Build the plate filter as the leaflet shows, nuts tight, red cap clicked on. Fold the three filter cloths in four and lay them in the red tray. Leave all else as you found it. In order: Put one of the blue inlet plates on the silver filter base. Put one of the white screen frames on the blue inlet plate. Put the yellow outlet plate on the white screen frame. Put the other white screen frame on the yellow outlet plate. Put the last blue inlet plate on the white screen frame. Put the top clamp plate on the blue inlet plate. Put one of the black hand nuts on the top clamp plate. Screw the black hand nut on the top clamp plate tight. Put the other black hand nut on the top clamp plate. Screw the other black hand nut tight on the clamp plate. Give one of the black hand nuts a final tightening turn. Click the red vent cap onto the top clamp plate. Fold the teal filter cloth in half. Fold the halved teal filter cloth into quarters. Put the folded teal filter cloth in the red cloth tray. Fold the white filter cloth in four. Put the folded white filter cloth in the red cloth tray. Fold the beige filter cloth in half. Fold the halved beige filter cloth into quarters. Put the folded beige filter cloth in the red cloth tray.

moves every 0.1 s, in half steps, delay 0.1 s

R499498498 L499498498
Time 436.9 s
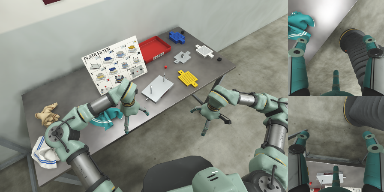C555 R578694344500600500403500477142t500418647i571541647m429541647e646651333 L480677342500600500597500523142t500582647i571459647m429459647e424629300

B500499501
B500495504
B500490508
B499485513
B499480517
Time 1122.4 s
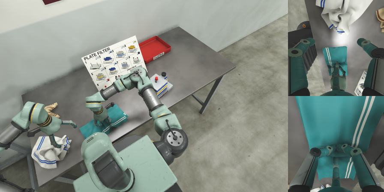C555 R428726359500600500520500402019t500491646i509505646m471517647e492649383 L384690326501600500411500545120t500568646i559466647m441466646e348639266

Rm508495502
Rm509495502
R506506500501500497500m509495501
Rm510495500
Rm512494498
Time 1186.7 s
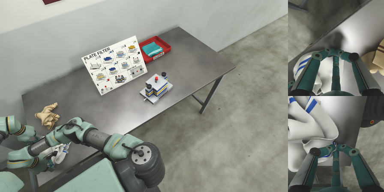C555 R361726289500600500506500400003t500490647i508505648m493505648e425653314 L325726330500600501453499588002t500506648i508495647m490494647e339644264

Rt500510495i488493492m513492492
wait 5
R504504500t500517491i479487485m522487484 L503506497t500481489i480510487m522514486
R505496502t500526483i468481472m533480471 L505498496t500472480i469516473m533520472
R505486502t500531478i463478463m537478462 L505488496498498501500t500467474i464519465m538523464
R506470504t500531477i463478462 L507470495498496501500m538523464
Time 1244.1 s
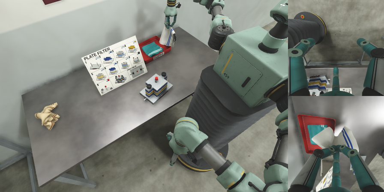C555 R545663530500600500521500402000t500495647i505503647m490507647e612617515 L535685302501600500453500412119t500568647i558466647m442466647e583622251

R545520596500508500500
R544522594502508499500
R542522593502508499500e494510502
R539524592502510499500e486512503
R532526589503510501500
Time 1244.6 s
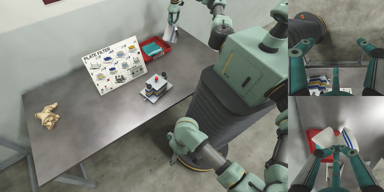C555 R553667549500600500515500401000t500495647i505503647m490507647e613618514 L535685302501600500453500412119t500568647i558466647m442466647e583621251

R526532584503510501500
R517540579
R511544575
R507550564500502500500
R503550552
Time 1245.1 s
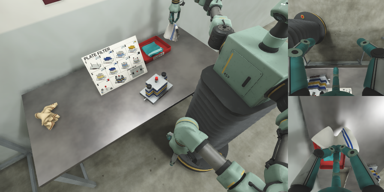C555 R556676565500600500511500401000t500495647i505503647m490507647e607621516 L535685302501600500453500412119t500568647i558466647m442466647e583622251

R502544538
R502534527
hold
R503506507
R503500501502500499500
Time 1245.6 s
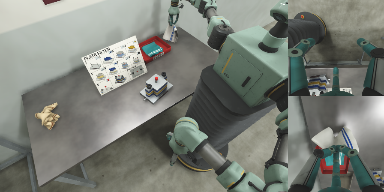C555 R556683570500600500511500401000t500495647i505503647m490507647e601624516 L535685302501600500453500412119t500568647i558466647m442466647e583621251

hold
hold
hold
hold
hold
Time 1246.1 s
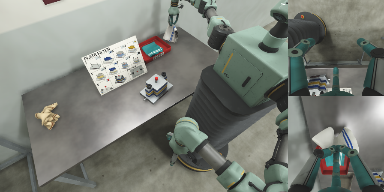C555 R556683570500600500511500401000t500495647i505503647m490507647e601624516 L535685302501600500453500412119t500568647i558466647m442466647e583621251

R501496497
hold
hold
hold
hold
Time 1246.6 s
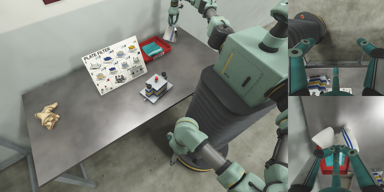C555 R555683570500600500511500401000t500495647i505503647m490507647e601624516 L535685302501600500453500412119t500568647i558466647m442466647e583621251

hold
R504496499
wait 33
R496498495
R489500489
R478504483
R470506477
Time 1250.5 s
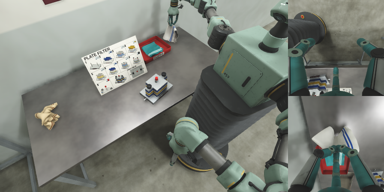C555 R554683569500600500510500401000t500495647i505503647m489507647e600624516 L535685302501600500453500412119t500568647i558466647m442466647e583621251

R461510472e481518501
R456512470
R454514468
R454516468
R453518467501500497500
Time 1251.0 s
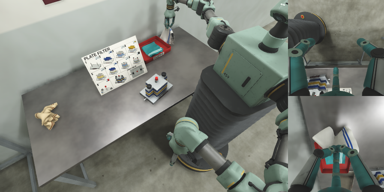C555 R545686564500600500510500401000t500495647i505503647m489507647e597627516 L535685302501600500453500412119t500568647i558466647m442466647e583622251

R455520466504500494500
R455522466506500493500
R456524468505500492500
R456526468505500492500
R456526470505500492500
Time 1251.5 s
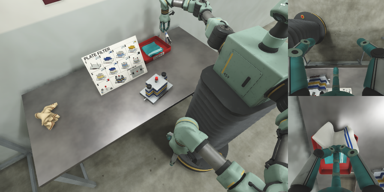C555 R537691558505600503510502401000t500495647i505503647m489507647e593628516 L535685302501600500453500412119t500568647i558466647m442466647e583622251

R456526468507500491500
R456526468507500491500e450512493
R456526468507500491500
R456526470507500491500
R458528469508500488500
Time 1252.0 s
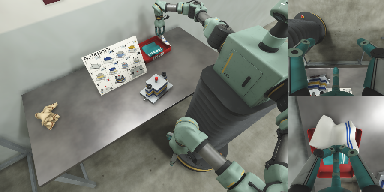C555 R527697552512599508511507401000t500495647i505503647m489507647e582630515 L535685302500600500453500412119t500568647i558466647m442466647e583621251

R458528469508500488500
R463526471507500489500
R469522473505500492500
R478516481504500494500
R484510485505500496500
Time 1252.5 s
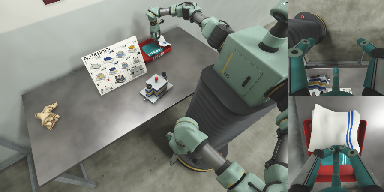C555 R520702547519598512511510401000t500495647i505503647m489507647e574629513 L535685302501600500453500412119t500568647i558466647m442466647e583621251

R492504490
hold
R501498497500500500500
hold
hold
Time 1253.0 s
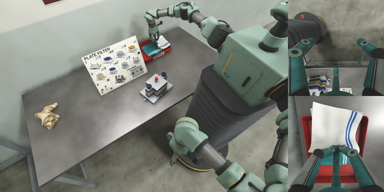C555 R518704546520597514512511401000t500495647i505503647m489507647e570628512 L535685302501600500453500412119t500568647i558466647m442466647e583621251

hold
hold
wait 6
R498498494501500497500
R492500490503500497500
R481504484504500494500
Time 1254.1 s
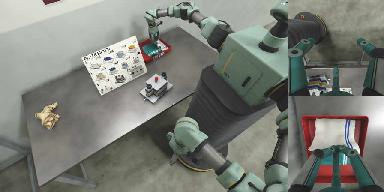C555 R518704546521597514512511401000t500495647i505503647m489507647e569628512 L535685302501600500453500412119t500568647i558466647m442466647e583621251

R475508480505500492500
R470514477507500491500
R467516474508500488500
R466520472508500488500e419484462
R465522470507500489500
